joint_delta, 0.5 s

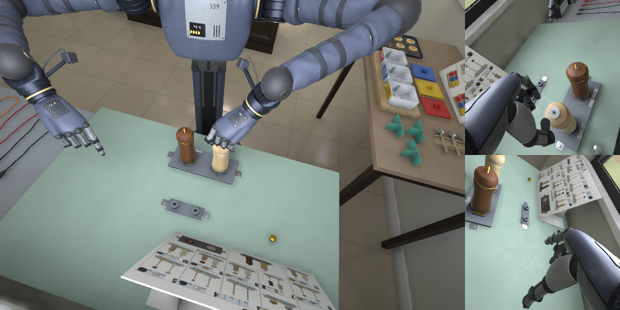R joints 63 79 -64 114 97 -56 -20, 470 -303 193, 0 0 -100, 64 77 0, 72, tips 15 -12 123, 15 106 124, 6 43 76, -10 40 66, -21 39 60. L joints 113 43 -121 116 104 -34 12, 450 65 201, -20 -8 -98, -56 82 5, 23, tips 16 -20 106, 16 -73 108, 6 -43 74, -10 -40 66, -21 -39 60. Torso joints 769. Base. Camera 847 41 711, -55 8 -83, 1 100 9

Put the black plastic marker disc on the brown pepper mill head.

R499500499501498502501475t500516501i499479494m500500499r500500500l500500500 L532567490519514471452501t500500500i500500500m500500500r500500500l500500500 T502 B500500500
